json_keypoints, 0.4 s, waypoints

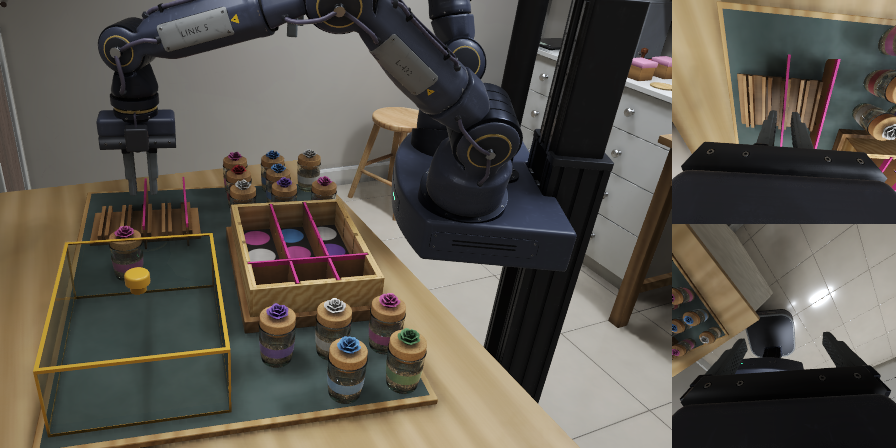R 414 -165 1124, 0 0 -100, 0 -100 0, 110. L 599 294 944, 0 0 -100, -95 -30 0, 20. Base. Camera 266 1158 1384, 2 -87 -48, -100 -6 7
{"right": {"points": [414.3, -164.5, 1243.8, 414.1, -99.5, 1123.7, 414.0, -229.5, 1123.8]}, "left": {"points": [599.6, 293.9, 1063.7, 580.3, 287.7, 943.8, 618.4, 299.6, 943.7]}, "base": [0.0, 0.0, 0.000]}

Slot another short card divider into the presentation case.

{"right": {"points": [414.4, -164.7, 1243.7, 414.3, -99.6, 1123.7, 414.2, -229.6, 1123.7]}, "left": {"points": [597.7, 296.6, 1040.9, 578.9, 290.6, 920.9, 617.0, 302.9, 921.0]}, "base": [0.0, -0.1, 0.000]}
